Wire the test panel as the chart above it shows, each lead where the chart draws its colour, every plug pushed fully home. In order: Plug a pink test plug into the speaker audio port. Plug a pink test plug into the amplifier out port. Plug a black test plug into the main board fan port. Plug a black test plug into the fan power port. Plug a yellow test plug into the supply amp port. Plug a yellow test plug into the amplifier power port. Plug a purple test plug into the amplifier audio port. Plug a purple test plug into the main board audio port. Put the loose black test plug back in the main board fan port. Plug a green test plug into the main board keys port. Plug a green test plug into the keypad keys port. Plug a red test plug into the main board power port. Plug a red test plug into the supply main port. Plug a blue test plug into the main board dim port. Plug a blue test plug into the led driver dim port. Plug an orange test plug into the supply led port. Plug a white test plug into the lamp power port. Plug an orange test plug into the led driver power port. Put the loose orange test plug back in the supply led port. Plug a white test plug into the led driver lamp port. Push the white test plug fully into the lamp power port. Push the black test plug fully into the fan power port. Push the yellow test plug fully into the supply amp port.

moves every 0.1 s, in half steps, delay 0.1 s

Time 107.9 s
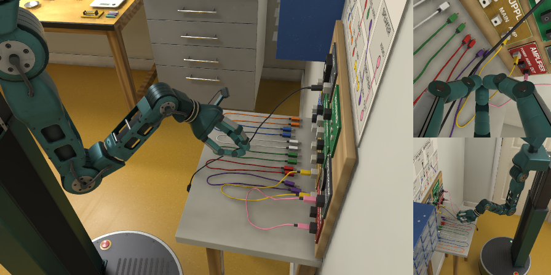C544 R512661409577554465489458410003t500490653i508505652m492505652e413655389

R529514499
R550526499499500497500
R564538496
R561544489
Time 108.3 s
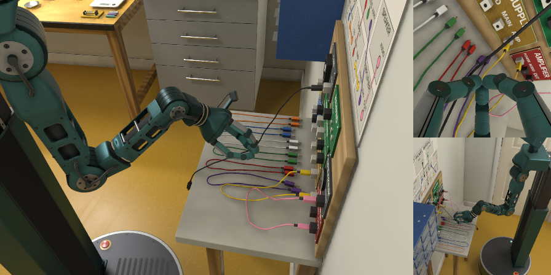C544 R522666408577553465489457410003t500490653i508505652m492505652e418654391

R551544483
R535538475
R521528471
R511518471
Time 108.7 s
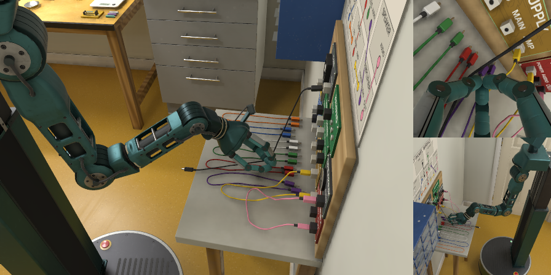C544 R530674403578553465489458410002t500491652i508505652m492505652e422654391

R508510479t500499500
R507506488
Rt500498501
R504504498t500497501
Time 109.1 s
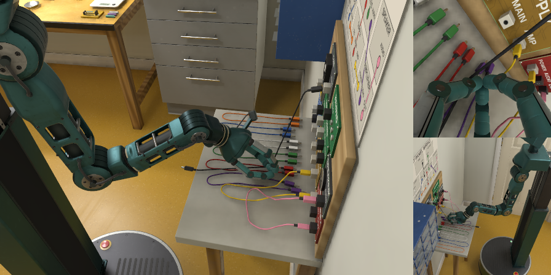C544 R530675401578553466489458410002t500491652i508505652m492505652e421654391

hold
R507504497
R514506492
R522508488t500494502i502501500m498501500
R534512484
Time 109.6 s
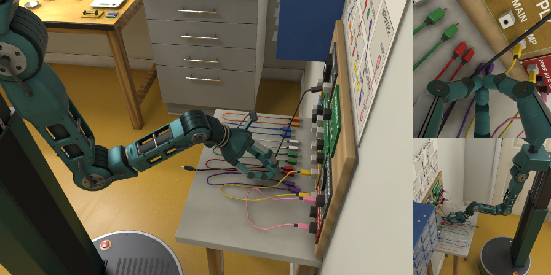C544 R531675400578553466489458410003t500490652i508505652m492505652e423654391

R539514482t500497500i503502500m497502500
R534514484t500495499i507504500m493504500
R524514489t500499499i503502500m497502500
R513512494t500496500i505503501m495503501
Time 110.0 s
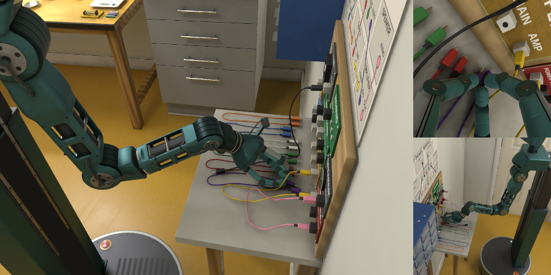C544 R539679396578553465489457410015t500483652i513508652m487508652e428653391

R507510497t500499500i499499500m501499500
R504510498t500503499i497498499m503498499
R500508500t500506498i494497497m505497497
R499510502i494497497m505497497
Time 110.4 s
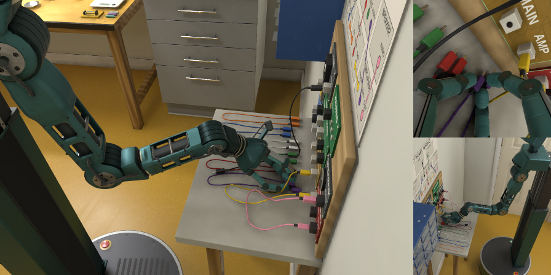C544 R540680396578552465489457410013t500484652i512507652m488507652e429653391

R499512502t500504499m505497498
hold
hold
Rt500504498i499499500
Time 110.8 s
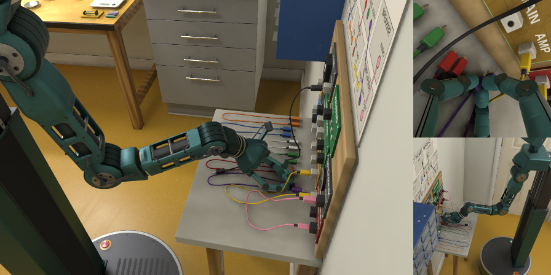C544 R540680396578552465488457410008t500486652i508504649m489506651e429653391

hold
R498506503
R495496504
R489484507
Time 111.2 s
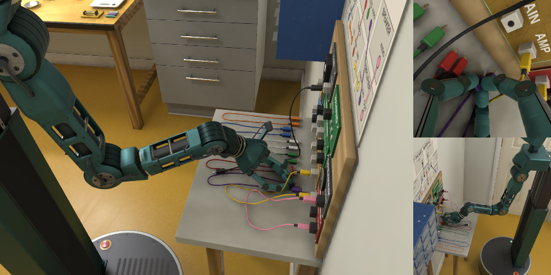C544 R540680396578553465489457410007t500486652i507504649m489506651e428653391

R484468507
R487468506t500503499i502501501m503498499
R493482503t500502499m502499499
hold
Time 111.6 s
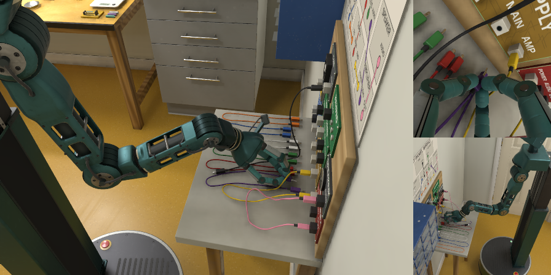C544 R537675397578553465489457410008t500485652i508504650m489507652e427653391

hold
Rt500503499
R497494501t500505498i498499499m505497497
R492484502m506497497
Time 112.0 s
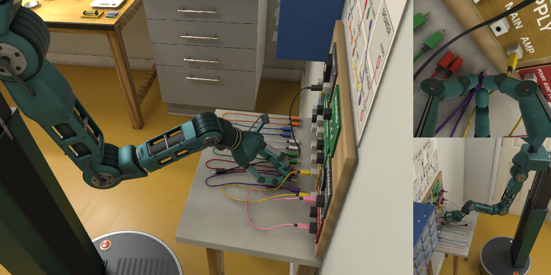C544 R537674397578553465489457410009t500485652i508505650m488507652e427653391

R480472506499500502500t500505498i497498499
R463462510494498501500i498499499
R442460513488498504500
R417468519481496507500t500506498m507496497
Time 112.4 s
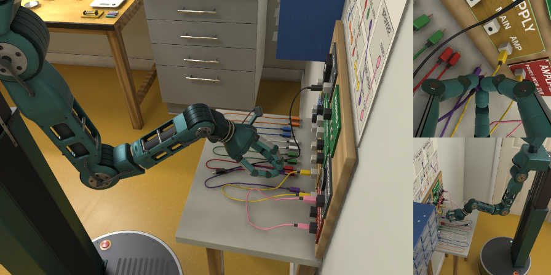C544 R529667399577553464491454412006t500486652i506503649m489506651e423654391

R400478520476494508500t500507497i498499499m508495496
R391486512473494509500t500508496i496498497m510494494
R395490491470494510500t500509495i495497496m512493493
R405492464470494510500t500510495i495497497m513493493
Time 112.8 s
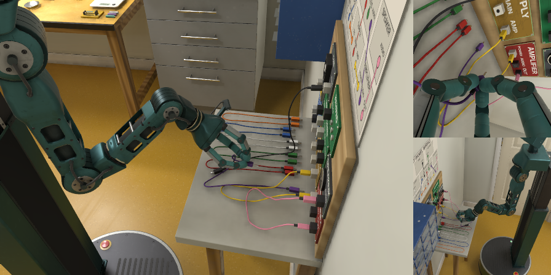C544 R507664401576550458498437422003t500487652i503502647m489506651e410655388

R429494436470494510500t500511494i495497497m514492491
R463498413470494510500
R505504406469494511500
R543508413469494511500
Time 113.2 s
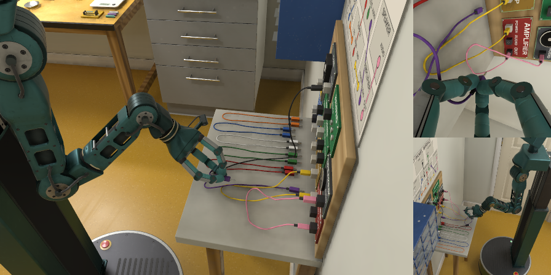C544 R499663384575545452507423437001t500487651i501500646m489506651e401654385

R577510430470494510500
R600512450470494510500
R608512464472494511500
R604510473476494508500
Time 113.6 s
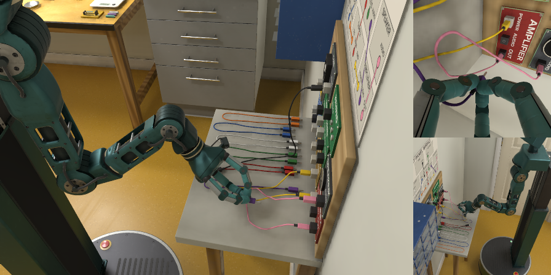C544 R520665372574539446516411457001t500487651i501500646m489506651e418655389

R591506479482494505500
R573504485491496504500
R554502489
R536500492497500501500
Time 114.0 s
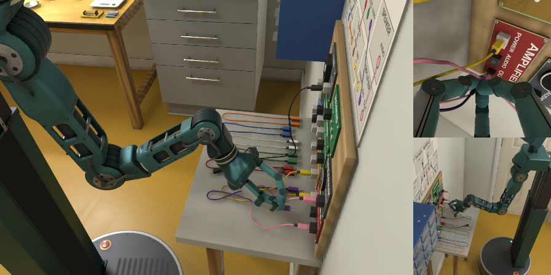C544 R534666368574538445519409463001t500487651i501500646m489506651e432652390

R519498496t500510496i499499500m512493494
R508500498500500500500t500508497i501501501m510494495
hold
Rt500505498i504502503m507496497
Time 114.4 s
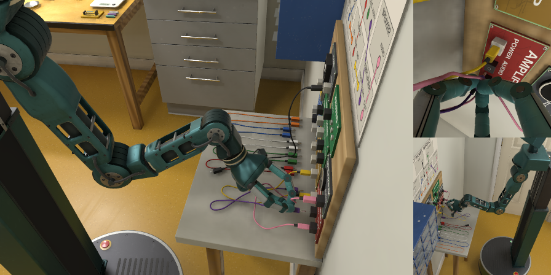C544 R536666368574537445519409464002t500486652i501501646m489506652e435651390

hold
R502498501500498500500
R506496502500496500500t500506497
R510496499500496500500
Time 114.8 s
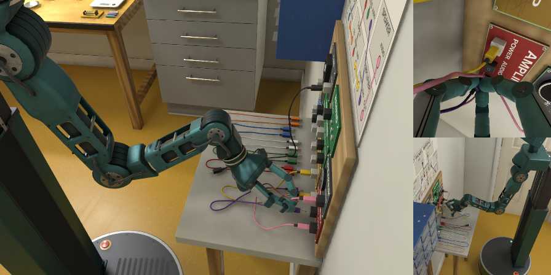C544 R537666368575537446519409464005t500486652i504503649m489506652e435651390

R510498499
R508500498
R508500498
R507500497
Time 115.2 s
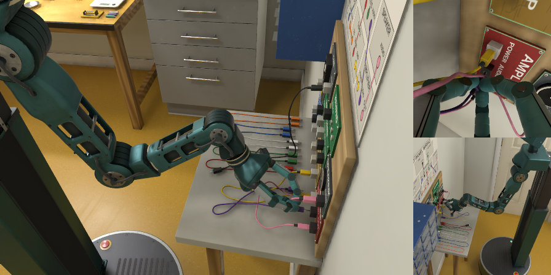C544 R538665368576537446520409464005t500486652i504503649m489506652e437651390

hold
hold
hold
hold
hold
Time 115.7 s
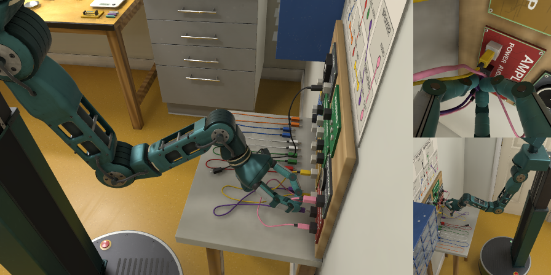C544 R539665368576537446520409464005t500486652i504503649m489506652e437651390

hold
hold
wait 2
R506500499t500507497i499500499m508495496
R510500499
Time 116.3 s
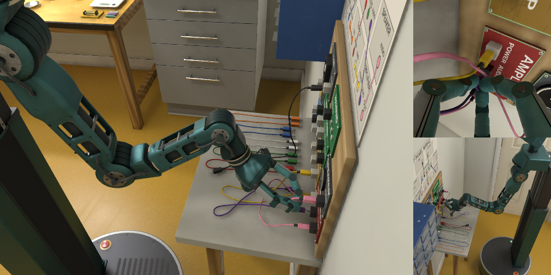C544 R539665368576537446520409464005t500486652i504503649m489506652e437651390

R514500497i498499499m509495495
R514502497t500509496i497498498m511494494
R515502495t500510496i496498498m513493493
R517500496t500512495i495497497m514492492
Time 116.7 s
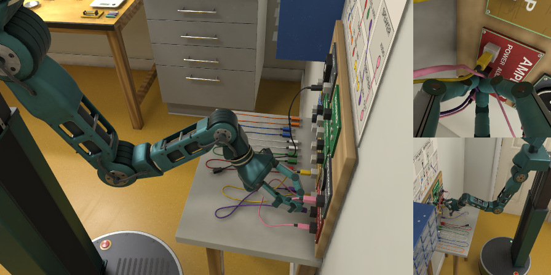C544 R540665368575538446520409464003t500487652i503502648m489506652e439650390

R519500496t500513494i494496496m516491491
R522500495t500514493i493496495m517490490
hold
hold
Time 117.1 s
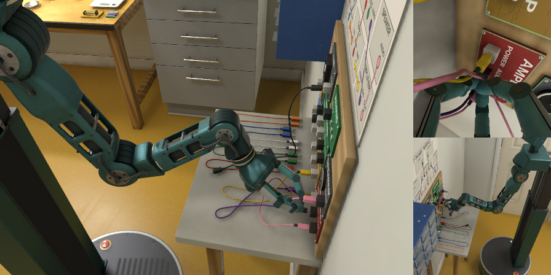C544 R541665367575538446520409464000t500487652i500500646m489506651e440650390

hold
R520502494
R524502492
hold
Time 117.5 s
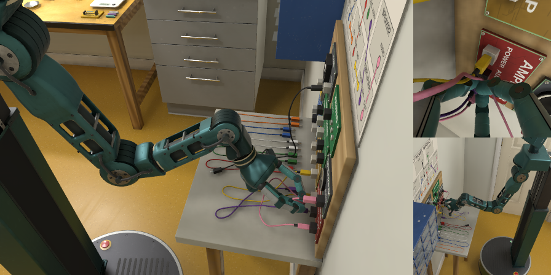C544 R542666367575538446520409464000t500487652i500500646m489506651e441649389

R518502495
hold
hold
R512502496
R509502496i495497497
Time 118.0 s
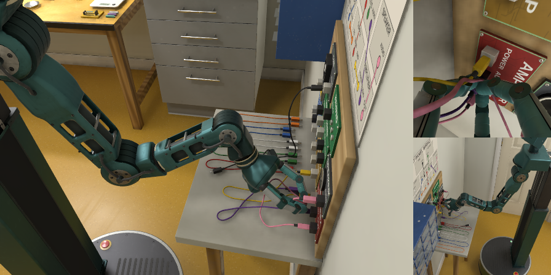C544 R542666367575538446520409464000t500487652i500500646m489506651e441649389

R506502499t500510495i499500499m513493493
R500500500t500503498i508504504m504498498
R495496504t500495500i516509506m495503501
R486492510t500497500i514508506m497502501
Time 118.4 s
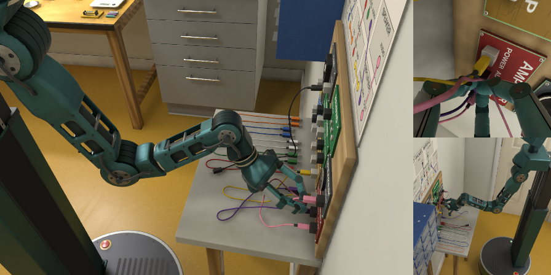C544 R542665367576537446520409464004t500486652i503502647m489506652e440650389

R473484521t500494500i515509504m493504500
R461476528i511506502m496502500
R455474533t500497500i504502501
R452474536i499500500
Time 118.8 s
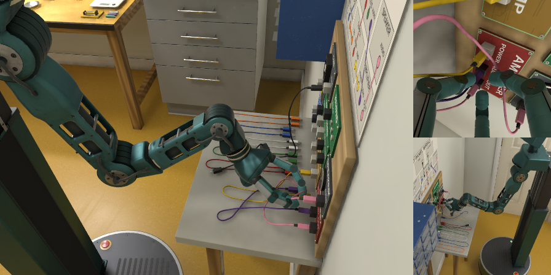C544 R536662372576537446520409464025t500480652i519511653m483510652e435651391

R449474536t500501500
R451476533
R462482526
R475488517
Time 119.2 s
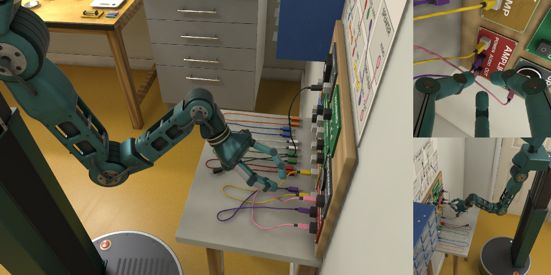C544 R525656379576537447520409464024t500480652i518510653m483510652e429653392

R489494507
hold
hold
hold
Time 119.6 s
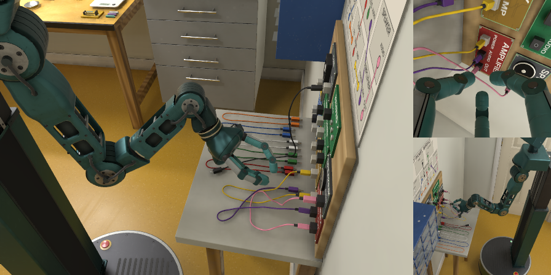C544 R523655380576537446520409464024t500480652i518510653m483510652e429653392

hold
R485494512507500500500t500504500i495497500m504498500
R468490525517500496500
R452490546533502492500t500504500m504498500
R449496562550502489500t500504500i495497500m504498500
